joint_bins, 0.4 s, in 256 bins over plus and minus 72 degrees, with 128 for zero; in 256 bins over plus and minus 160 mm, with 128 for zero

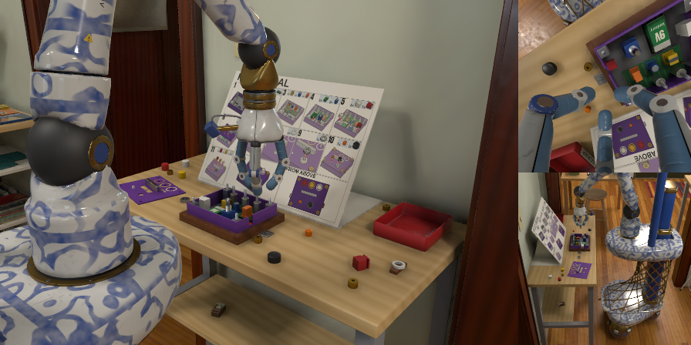R joints -16 11 -29 127 7 44 -46, 394 -67 106, -1 -1 -100, 88 47 -1, 27, tips 0 -21 147, 19 11 146, -18 11 147. Torso joints 532. Base. Camera -272 -591 432, 74 58 -34, 62 -78 0

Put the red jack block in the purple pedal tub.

153 143 120 113 142 132 85 48 128 128 128 128 128 128 128 128 128 127 128 128 128
